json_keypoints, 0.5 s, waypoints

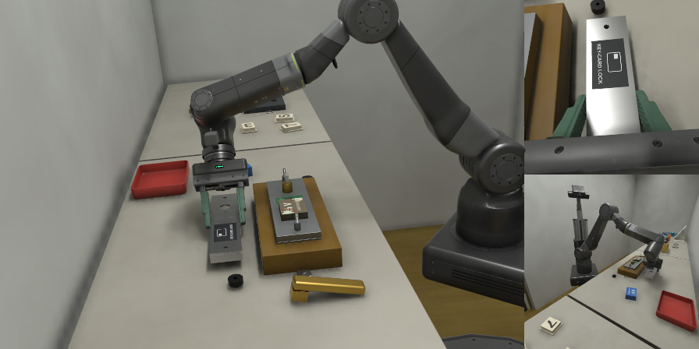R 439 466 884, -45 50 -74, 75 66 0, 58. Base. Camera -263 1185 1394, 59 -71 -39, -79 -61 -9
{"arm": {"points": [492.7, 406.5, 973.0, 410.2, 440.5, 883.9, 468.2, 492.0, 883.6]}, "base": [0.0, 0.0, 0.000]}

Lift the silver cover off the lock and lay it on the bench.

{"arm": {"points": [493.3, 406.9, 956.2, 414.6, 444.6, 867.1, 465.2, 489.3, 866.9]}}
